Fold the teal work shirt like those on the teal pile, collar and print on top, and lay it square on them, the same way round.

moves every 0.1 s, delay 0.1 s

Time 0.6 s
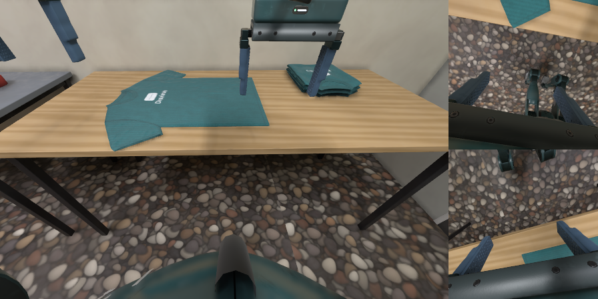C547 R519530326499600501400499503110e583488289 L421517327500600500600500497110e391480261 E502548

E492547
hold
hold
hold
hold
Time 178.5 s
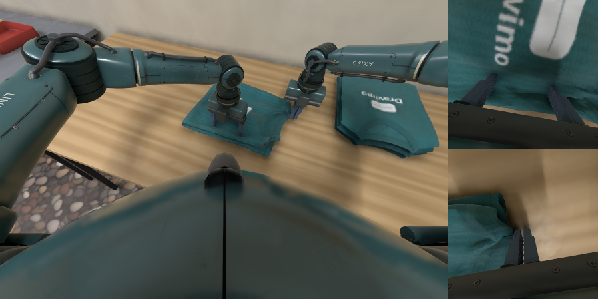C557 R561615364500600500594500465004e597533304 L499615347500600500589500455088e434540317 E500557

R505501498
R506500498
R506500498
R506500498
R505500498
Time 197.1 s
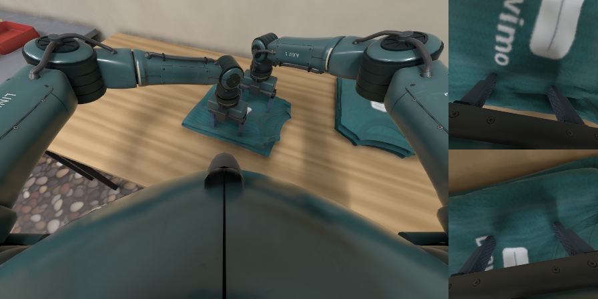C557 R525615377500600500590500456100e564539317 L499615347500600500589500455088e434540317 E500557

L500492500500500500494
L501487500
L502483500500500500490
L504484499500501500491
L506487498500503500485
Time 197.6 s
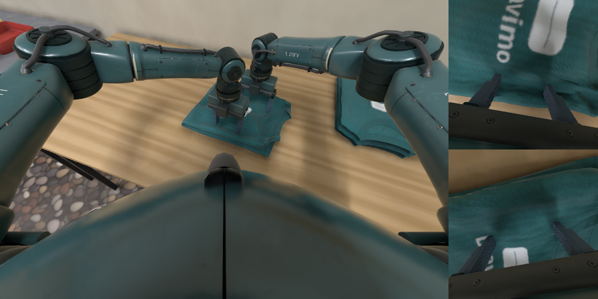C557 R525615377500600500590500456100e564539316 L500610347500600500589500455073e433538317 E500557

L509490496500505500500
L512490495500506500474
L516492493500507500500
L518493492500507500478
L519495492500507500500
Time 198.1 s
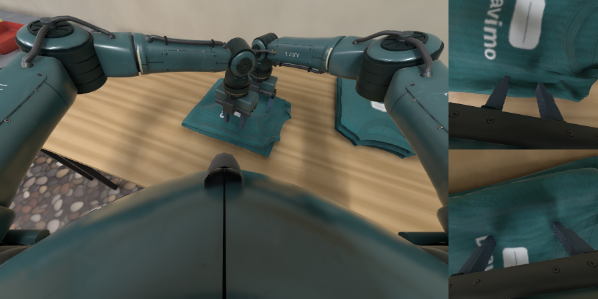C557 R525615377500600500590500456100e564539316 L506604344500600500584500446041e436535317 E500557

L519497493500507500481e516496500
L518500494500509500500
L516501495500510500487
L515503495500509500500
L513504496500507500500
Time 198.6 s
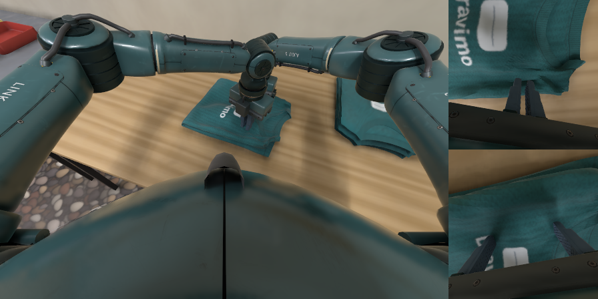C557 R525615377500600500590500456100e564539316 L515603341500600500575500434009e444535317 E500557

L510504497500505500500
L507503498500504500500
hold
L501501500500501500503
L500501500500500500503
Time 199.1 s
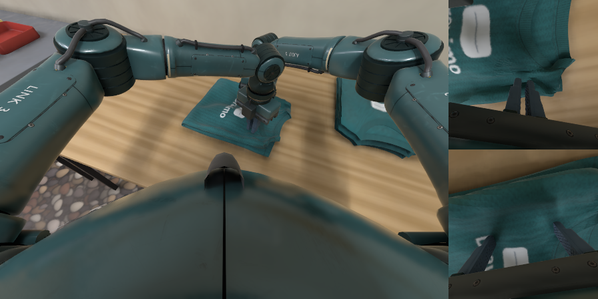C557 R525615377500600500590500456100e564539316 L519605339500600500570500428012e449536317 E500557

L500500500500500500495
hold
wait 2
L501501501
L502503503
L503504503
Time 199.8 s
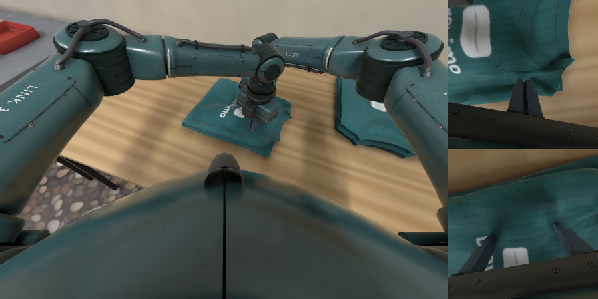C557 R525615377500600500590500456100e564539316 L519605339500600501570501428003e449536317 E500557

L503505503
L504504503
L504504504
L503504503
L503505502
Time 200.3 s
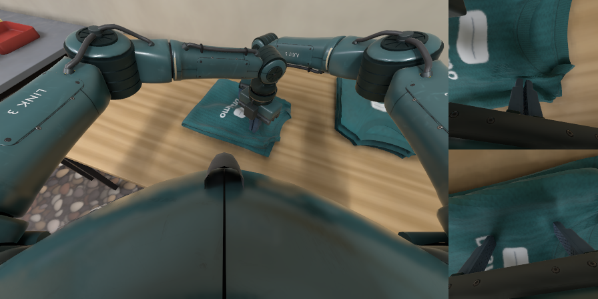C557 R525615377500600500590500456100e564539316 L521607341500600500570500428003e451537316 E500557

L504505502499500499500
L504505502
L503505501
L503505500
L503506501
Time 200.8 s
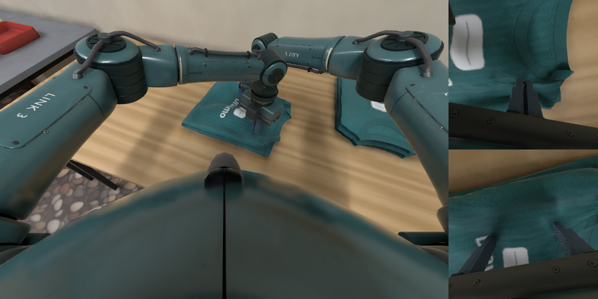C557 R525615377500600500590500456100e564539316 L523609342501600499570499428003e453539316 E500557

L502506501
L502506500
L502506500
L503506499
L503505499
